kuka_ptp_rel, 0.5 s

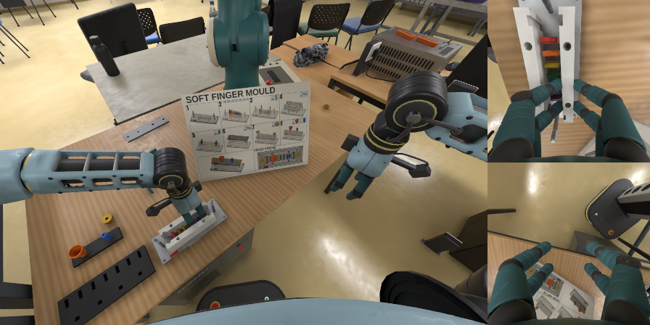R joints 72 86 -63 138 -84 97 96, 328 -288 208, 0 0 -100, -72 69 0, 48, tips 19 -32 131, 19 32 131, -19 32 131, -19 -32 131. L joints 90 40 -111 119 -101 72 111, 370 114 55, 0 1 -100, 87 49 0, 10, tips 19 11 130, 19 -14 130, -19 -14 130, -19 12 130. Torso joints 649. Base. Camera 127 -11 591, 60 -8 -79, -13 -99 0

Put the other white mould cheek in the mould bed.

R: PTP_REL {A1 0.00, A2 -0.06, A3 0.00, A4 -0.05, A5 -0.01, A6 0.03, A7 0.01}
R: GRIP(48.2)
L: PTP_REL {A1 -0.17, A2 -0.10, A3 -0.06, A4 -0.18, A5 -0.14, A6 -0.12, A7 -0.03}
L: GRIP(0.0)
L: SET_thumb({thumb_x 0.0, thumb_y 13.1, thumb_z 7.1})
L: SET_index({index_x 0.0, index_y -22.9, index_z 15.9})
L: SET_middle({middle_x 0.0, middle_y -21.7, middle_z 14.2})
L: SET_ring({ring_x 0.0, ring_y 21.9, ring_z 13.9})
